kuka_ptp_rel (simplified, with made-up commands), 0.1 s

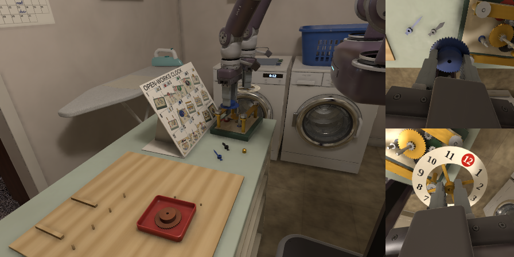R joints 9 39 28 88 0 24 -45, 462 -256 173, 0 0 -100, 59 -81 0, 17. L joints -29 39 39 65 0 36 22, 460 -29 177, 1 0 -100, -13 -99 0, 40. Torso joints 852. Base. Camera 183 758 478, 44 -78 -44, -88 -46 -6

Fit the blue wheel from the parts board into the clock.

R: PTP_REL {A1 0.07, A2 0.02, A3 0.00, A4 -0.01, A5 0.06, A6 -0.01, A7 -0.12}
R: GRIP(0.4)
L: PTP_REL {A1 -0.06, A2 0.04, A3 -0.03, A4 -0.04, A5 -0.04, A6 0.04, A7 0.09}
L: GRIP(29.9)
SET_base({forward -6.7, left -23.5, turn_left -0.06})
